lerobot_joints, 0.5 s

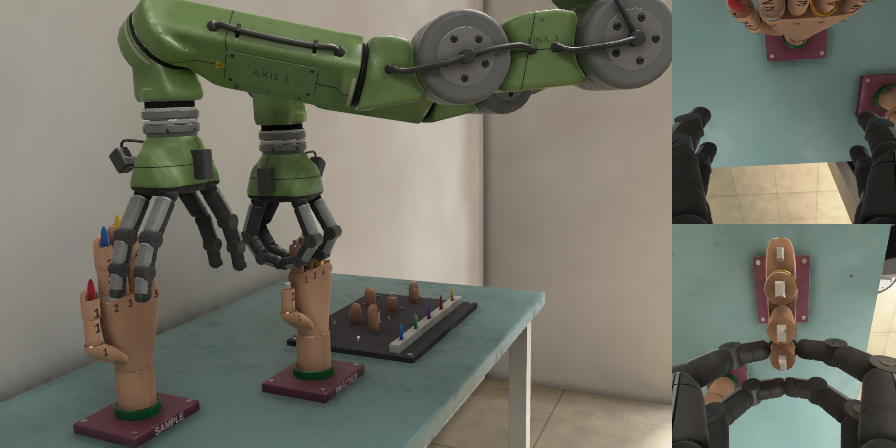R joints -55 38 22 41 135 126 6, 410 268 976, -1 -2 -100, -100 -8 1, 19, tips 18 -18 131, 18 17 131, -18 6 130, -18 -6 130. L joints 36 -19 93 29 133 129 -173, 424 448 1008, 0 0 -100, 0 -100 0, 126, tips 18 74 147, 18 -74 147, -18 -74 147, -18 74 147. Torso joints 812. Base. Camera -144 1014 1185, 53 -83 -16, -84 -54 -3
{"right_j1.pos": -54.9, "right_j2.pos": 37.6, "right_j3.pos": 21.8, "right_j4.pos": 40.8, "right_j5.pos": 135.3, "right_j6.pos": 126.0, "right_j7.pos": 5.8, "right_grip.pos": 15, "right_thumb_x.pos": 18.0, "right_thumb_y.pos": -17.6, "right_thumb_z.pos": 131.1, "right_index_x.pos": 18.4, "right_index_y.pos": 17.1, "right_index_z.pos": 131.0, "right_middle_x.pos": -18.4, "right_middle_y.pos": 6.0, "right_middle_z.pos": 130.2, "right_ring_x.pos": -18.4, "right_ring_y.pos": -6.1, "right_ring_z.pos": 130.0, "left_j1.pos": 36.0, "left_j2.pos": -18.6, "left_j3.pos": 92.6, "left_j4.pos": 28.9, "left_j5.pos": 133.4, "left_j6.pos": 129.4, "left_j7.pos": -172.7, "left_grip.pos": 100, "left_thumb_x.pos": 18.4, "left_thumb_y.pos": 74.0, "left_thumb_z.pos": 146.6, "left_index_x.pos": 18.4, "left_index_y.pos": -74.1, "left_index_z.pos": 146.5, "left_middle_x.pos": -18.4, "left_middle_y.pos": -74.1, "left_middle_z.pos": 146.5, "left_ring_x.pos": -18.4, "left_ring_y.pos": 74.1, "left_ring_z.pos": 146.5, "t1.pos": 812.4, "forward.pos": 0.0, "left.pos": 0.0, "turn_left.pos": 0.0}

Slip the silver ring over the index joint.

{"right_j1.pos": -54.9, "right_j2.pos": 36.5, "right_j3.pos": 20.9, "right_j4.pos": 42.2, "right_j5.pos": 137.0, "right_j6.pos": 123.3, "right_j7.pos": 7.4, "right_grip.pos": 3, "right_thumb_x.pos": 18.1, "right_thumb_y.pos": -13.9, "right_thumb_z.pos": 128.6, "right_index_x.pos": 18.4, "right_index_y.pos": 11.1, "right_index_z.pos": 127.7, "right_middle_x.pos": -18.4, "right_middle_y.pos": 1.5, "right_middle_z.pos": 128.2, "right_ring_x.pos": -18.4, "right_ring_y.pos": -1.6, "right_ring_z.pos": 127.7, "left_j1.pos": 36.1, "left_j2.pos": -18.4, "left_j3.pos": 92.5, "left_j4.pos": 28.8, "left_j5.pos": 133.4, "left_j6.pos": 129.4, "left_j7.pos": -172.7, "left_grip.pos": 100, "left_thumb_x.pos": 18.4, "left_thumb_y.pos": 74.0, "left_thumb_z.pos": 146.6, "left_index_x.pos": 18.4, "left_index_y.pos": -74.1, "left_index_z.pos": 146.5, "left_middle_x.pos": -18.4, "left_middle_y.pos": -74.1, "left_middle_z.pos": 146.5, "left_ring_x.pos": -18.4, "left_ring_y.pos": 74.1, "left_ring_z.pos": 146.5, "t1.pos": 812.4, "forward.pos": -0.1, "left.pos": 0.1, "turn_left.pos": 0.0}
